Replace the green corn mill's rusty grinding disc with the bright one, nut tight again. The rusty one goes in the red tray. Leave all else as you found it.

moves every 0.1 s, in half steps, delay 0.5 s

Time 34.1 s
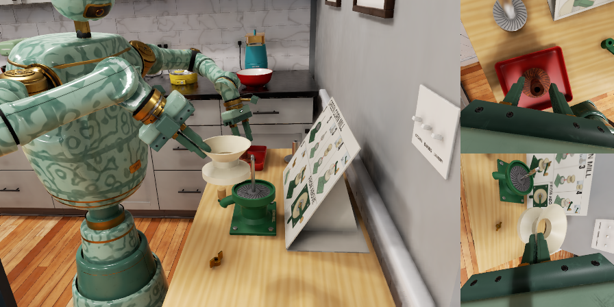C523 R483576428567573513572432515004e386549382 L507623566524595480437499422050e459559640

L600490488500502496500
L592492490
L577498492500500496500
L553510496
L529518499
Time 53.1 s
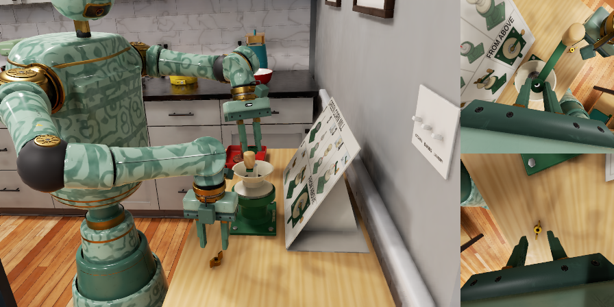C523 R482632425500600500598500478040e419562394 L507593470507595469403500476024e494556557

R500516500 L500510500
R502534501 L500522500
R501540503501500498500 L498524499
R502538501 L498520499
R500534500 L498514499
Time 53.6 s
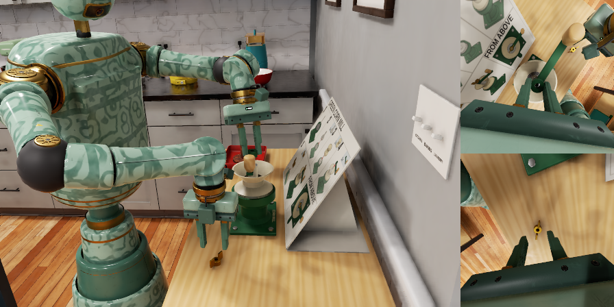C523 R482632425500600500598500478040e419562394 L507595470507595469403500476024e494557557

R500528500
R500516500
hold
hold
R498500499500500500460
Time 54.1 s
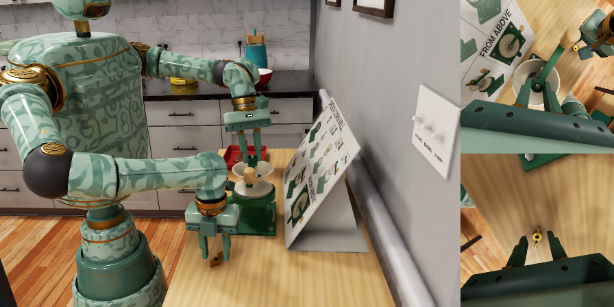C523 R483641425500600501598500478040e419566395 L507600470508595468403500476024e493560558

hold
hold
hold
hold
hold
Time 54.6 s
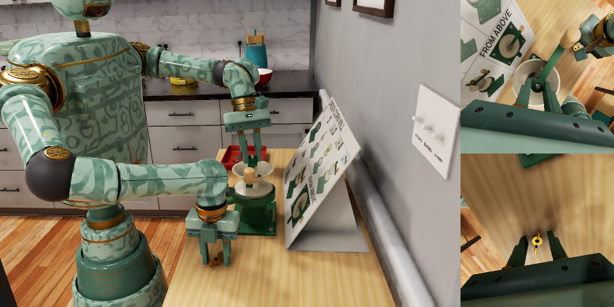C523 R483644425500600501598500479039e419568396 L507600470508594468403500476024e493560558

hold
hold
R503500499
hold
R501500498
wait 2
L498502499500500500520
L498498499
hold
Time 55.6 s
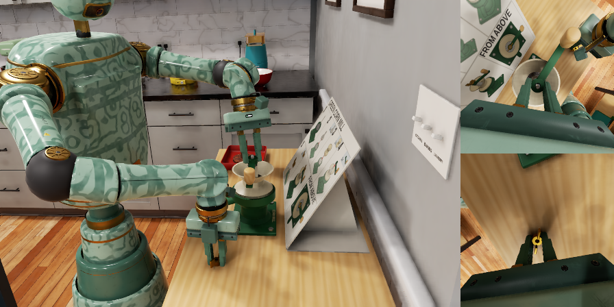C523 R483645425500600501598500479018e419568396 L507600470508594468403500476024e493560558

R500496500 L500494500
R499478502 L499480502
R500452504 L499460502
R499428513500504500500 L499448513500498500500
R501412524500508500500 L500448526500496500500e507478516
R504408538500514500500 L500468548502488501500
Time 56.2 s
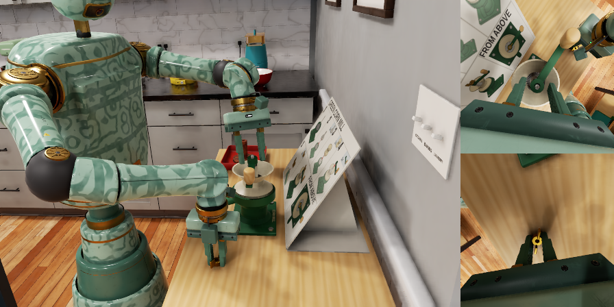C523 R483645425500600501598500478018e419568396 L507600469508594468403500476044e493560558

R506406550502520501500 L502486570503480499500
R506408556501524503500 L504500588504476500500
R507408559499524502500 L502506598504474500500
R508410559500522500500 L502508602505472498500
R513414559500522500500 L502508602505472498500
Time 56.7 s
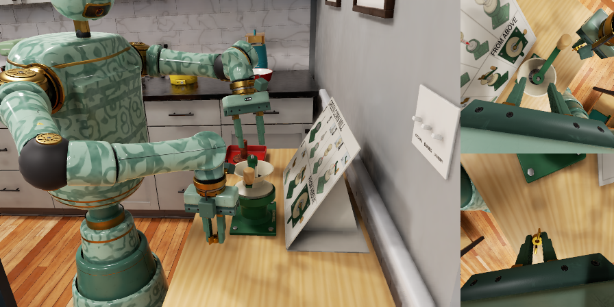C523 R483628428501600500597499474018e420561394 L507589473509595468403500474044e495555560

R520420562500526500500 L502510602507472499500
R531430567499530502500 L501510604506472500500
R545450565502534501500 L501510604506474500500
R556468564502536501500 L502510602504474500500e474506582
R562484559500536500500 L502508591505476498500e472506569
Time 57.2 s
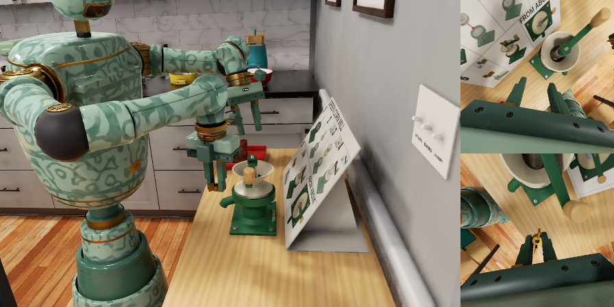C523 R486603444501600501589499454018e427550398 L508590498518595475413503452044e496555580

R564496556499534497500 L501506578504478500500
R554508543499528497500 L500504558504484500500
R536522529501520498500 L500504539504490500500
R521530513501510498500 L500502517
R511534504501504498500 L499500504
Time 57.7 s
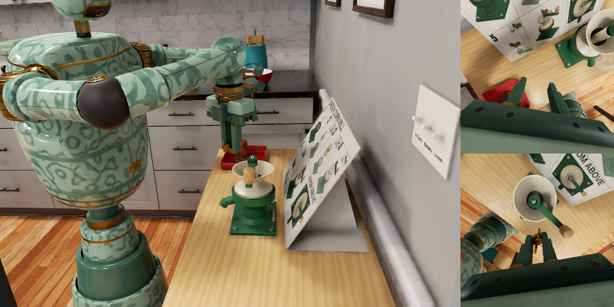C523 R497589461499600501571501429018e441542412 L508592525524596484427506432044e490555603

R504522501
hold
hold
hold
R498500499
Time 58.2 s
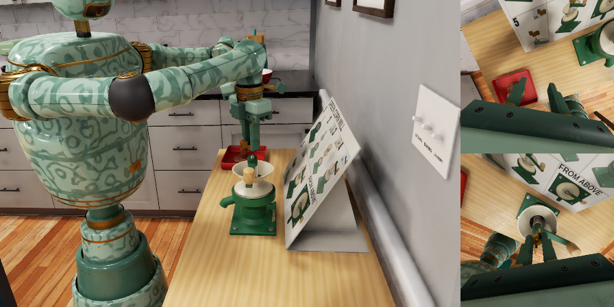C523 R508593470500600500556500417018e450543426 L509593537526596489435509424044e485555613

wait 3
R498506499
R497512501499500502500
R499514502
R500514500500508500500e503520503
R498510499500546500500
R498502499500586500500
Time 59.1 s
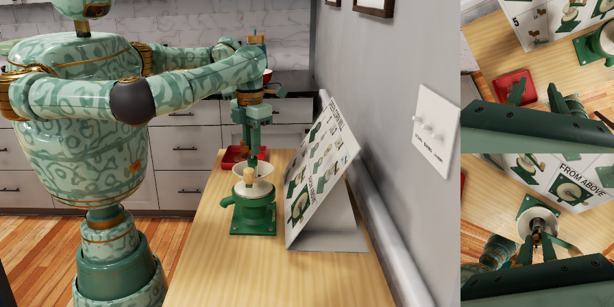C523 R508595470501600500555500417018e450545426 L509593537526596489435509425044e485555613

R497500501500606500500
R497500501500604500500
R497500501502566501500
hold
hold
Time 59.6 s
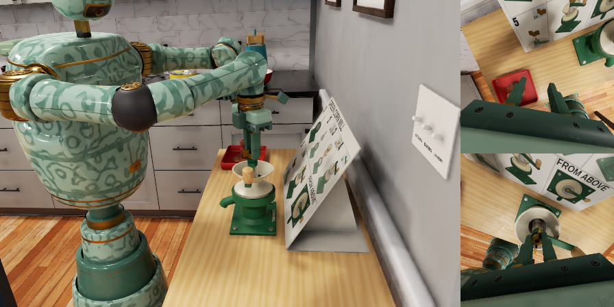C523 R508599470500600500543500410018e450549427 L509593537526596489435509425044e485555613

R497500501500500500500
hold
R497500501500500500510
hold
hold
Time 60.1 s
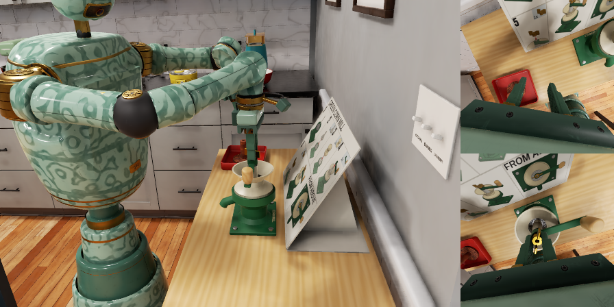C523 R508599470500600500476500403018e450552427 L509593537526596489435509425044e485555613

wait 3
R500496500
R497478501
R494460500
R486466497
R477482493500500500472
R471494491
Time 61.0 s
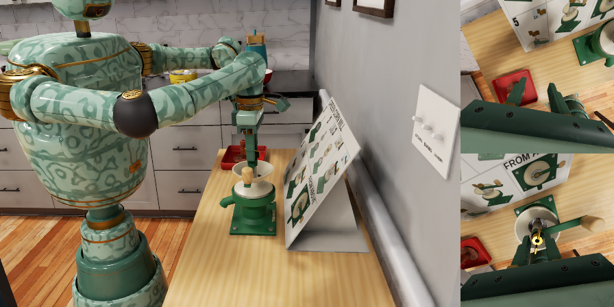C523 R508599470500600500476500403028e450552427 L509593537526596489435509425044e485555613

R471502491
R481514494
R493520501
R498514521499498502500e506516513
R506504539499496502500
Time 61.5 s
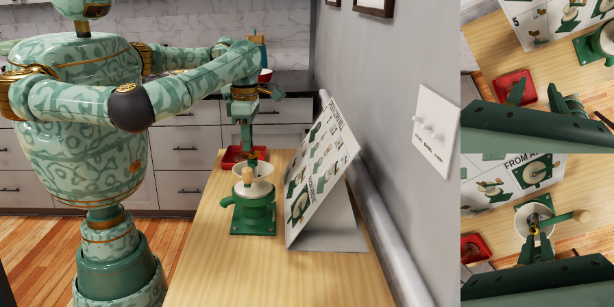C523 R505592469501600500476500403000e449549425 L509593537526596489435509425044e485555613

R532500543500494500500
R557500536500494500500
R564498496501494498500
R552498452501494498500
R509500430501496498500
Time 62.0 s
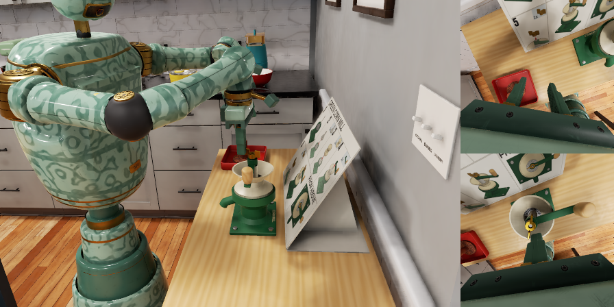C523 R501596471500600500477500403000e448552422 L509593536526596489435509425044e485555613

R464500434501496498500
R434500471499494497500
R426500518498494499500
R457500558499494502500e503514508
R501500574
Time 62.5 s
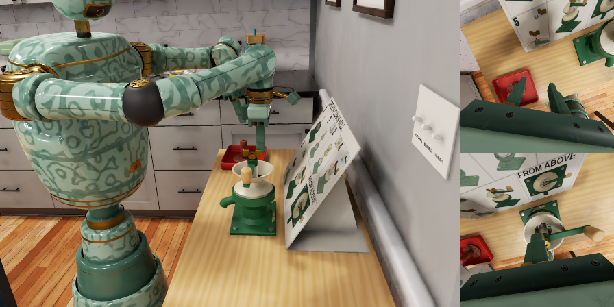C523 R514596470499600500482500402000e453549433 L509593537526596489435509425044e485555613

R543500554501494503500
R569498517
R559498470500494500500
R530500437501494498500
R483500431501494498500
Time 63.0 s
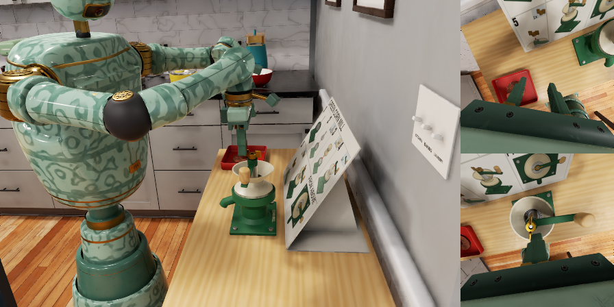C523 R502596471501600500487500401000e448551422 L508593536526596489435509425044e485555613

R445500450499494497500
R430500498
R439500545500496500500
R481500568499494502500e516510530
R526500569501494503500
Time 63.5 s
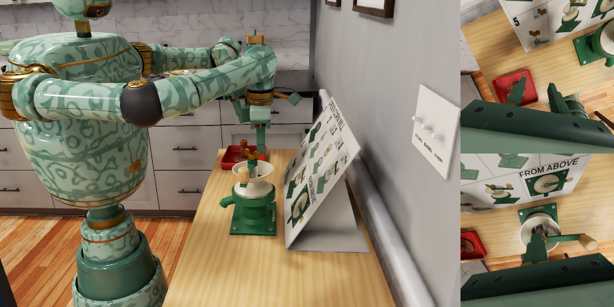C523 R513596468500600500492500400000e452548432 L509593537526596489435509425044e485555613

R559500535501494503500
R571498490500494500500
R544498449501494498500
R503500428501494498500
R460500439499494497500
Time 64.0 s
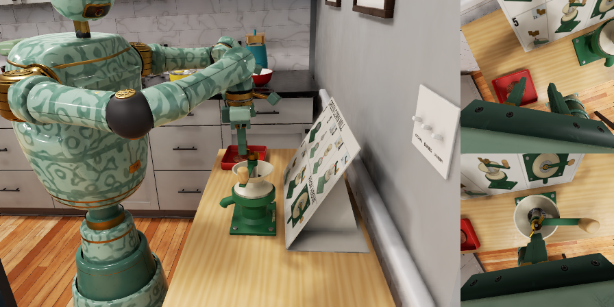C523 R503596473501600500496500400000e448551423 L508593536526596489435509425044e485555613

R431500472
R435500523500496500500
R459500563500494500500
R508500572499494502500
R551500555499494502500e535498574
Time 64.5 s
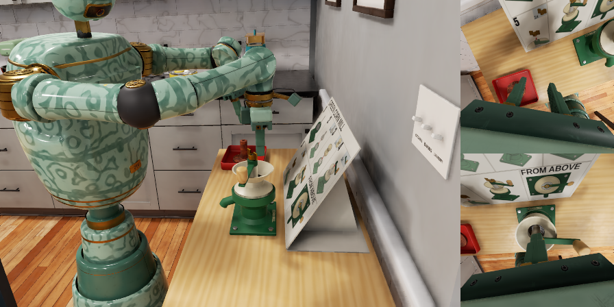C523 R512596466500600500502500400000e451548430 L509593537526596489435509425044e485555613

R569498506500494500500
R561500462503494499500
R520500433501494498500
R477500428
R451500456499496497500
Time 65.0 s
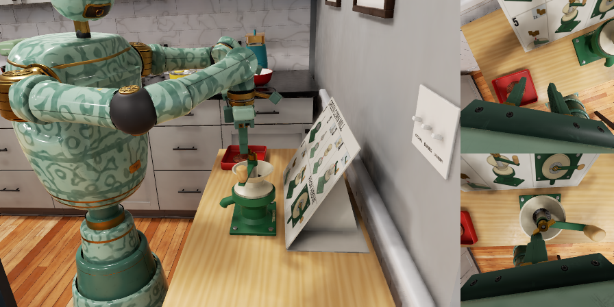C523 R504597475500600500507500400000e450550426 L508593537526596489435509425044e486555613

R440500493500494500500
R458498507
R483498506
hold
hold
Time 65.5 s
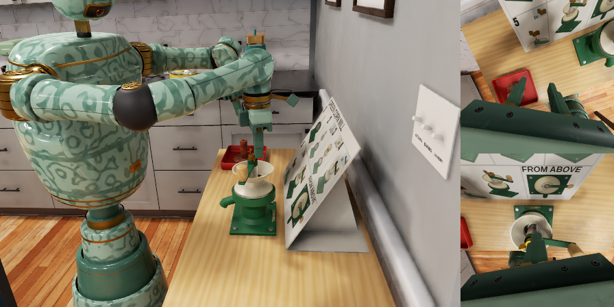C523 R510597464500600500511500401000e450548427 L509593537526596489435509425044e485555613

hold
hold
hold
R504488500500510500500
R511480500500520500500
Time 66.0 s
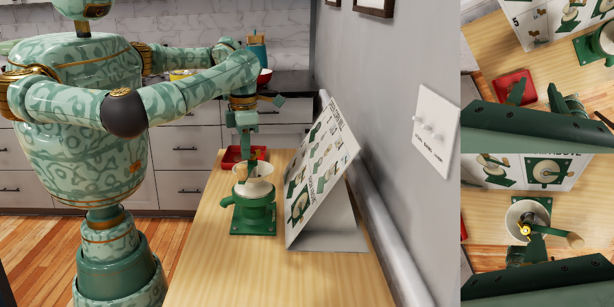C523 R504597465500600500514500401000e447549420 L509593536526596489435509425044e485555613

R515480510500514500500
R513488522500504500536
R510496528
R508502523
R506514513
R502526505
R501532498
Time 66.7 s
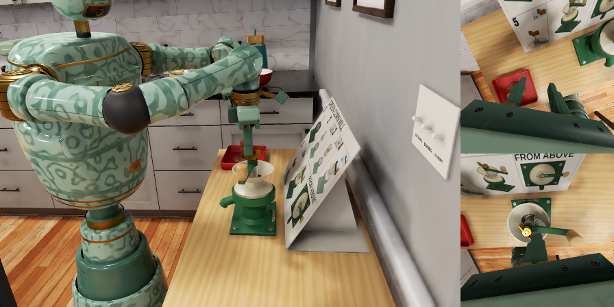C523 R506594466500600500505500400000e448548423 L508593536526596489435509425044e485555613

R499526497
R498512499
hold
hold
R500500500500500500464
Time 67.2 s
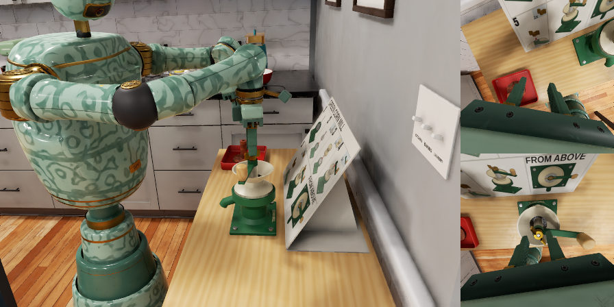C523 R508596471500600500505500400036e450549427 L508593537526596489435509425044e485555613

hold
hold
hold
R497498503500508500500
R497500501500546500500e499518502
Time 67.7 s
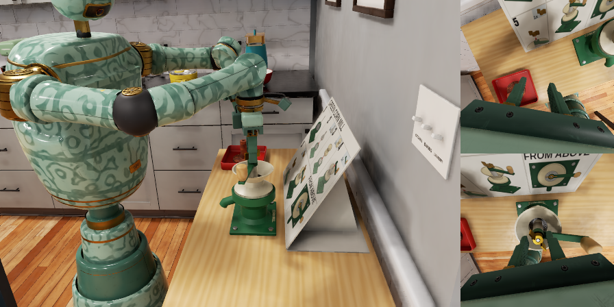C523 R508600470500600500505500400036e450551427 L508593537526596489435509425044e485555613

R497500501500588500500
R499500504502606501500e501510503
R499500504502606501500e500498500
R499500504500588500500
R497500503500568500500
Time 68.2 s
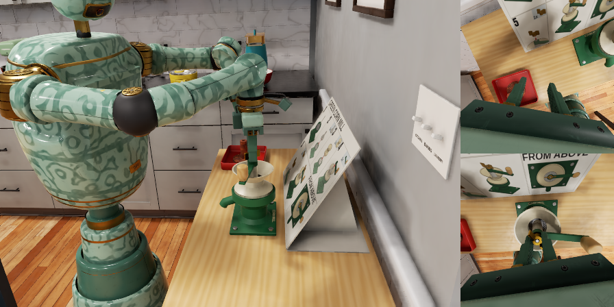C523 R508600470500600500502500400018e450551427 L509593536526596489435509425044e485555613

R499500502502560501500e499500497
R499500502502556501500
R499500502500544500500
R499500502500532500500
R499500502500526500500
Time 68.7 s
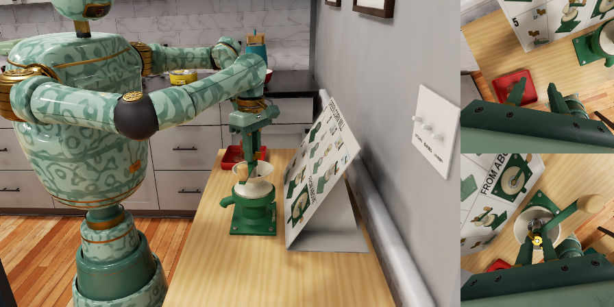C523 R508600470500600500427500432019e450553427 L508593536526596489435509425044e485555613

R499498502500492500500
hold
hold
hold
hold
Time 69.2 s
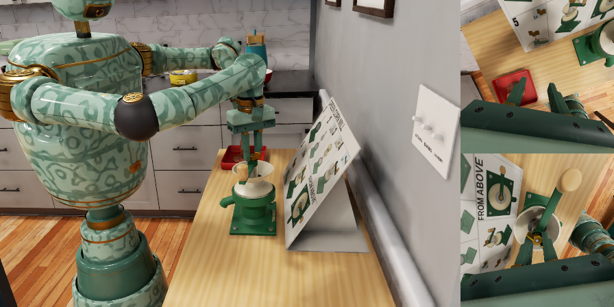C523 R508600470500600500406500467019e450554427 L509593536526596489435509425044e485555613

R500498500500500500517
hold
hold
R498500499
R498490499
R498470499
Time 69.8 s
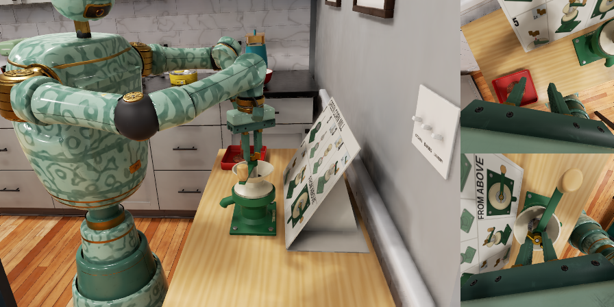C523 R508600470500600500407500464019e450553427 L509593537526596489435509425044e485555613

R494456498
R488454493499498497500
R479466483497492497500
R469482470496484494500
R458498459495476491534
R448506447494472489500
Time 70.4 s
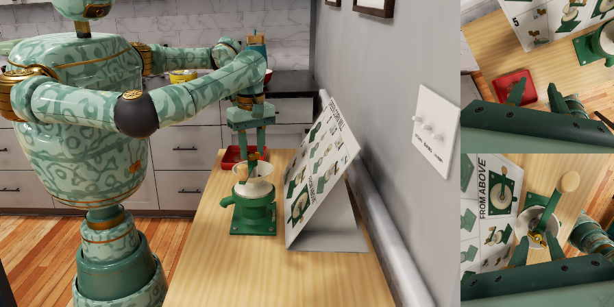C523 R508597470500600500407500464036e450552427 L509593537526596489435509425044e485555613

R440512441492470488500
R436514440492468488500
R438512441492468488500
R438512441492468488500
R441512444492468488500
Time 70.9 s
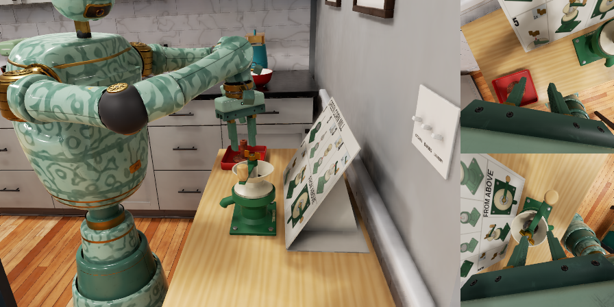C523 R501590464505600497412503453053e445547418 L509593537526596489435509425044e485555613

R447510451494472489500
R456508459495478491500
R468506472495484496500
R483502484497490497500
R493500495
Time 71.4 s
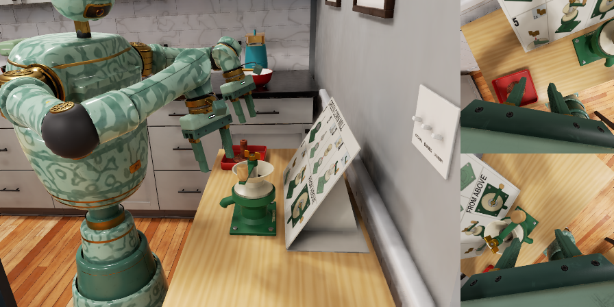C523 R485593448520598494430509429070e427550398 L509593537526596489435509425044e485555613

R498500499
hold
hold
hold
hold
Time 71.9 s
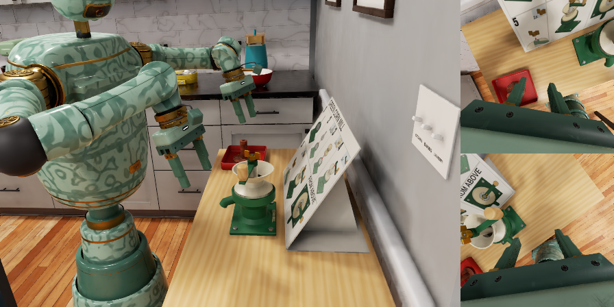C523 R475595438528596494446511417070e411552388 L508593537526596489435509425044e485555613

hold
hold
hold
hold
hold
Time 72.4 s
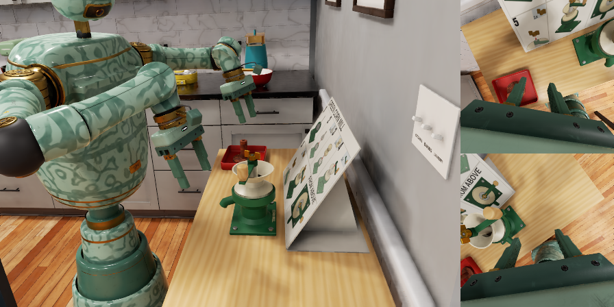C523 R475595438528596494446511417070e411552388 L508593537526596489435509425044e485555613

hold
hold
hold
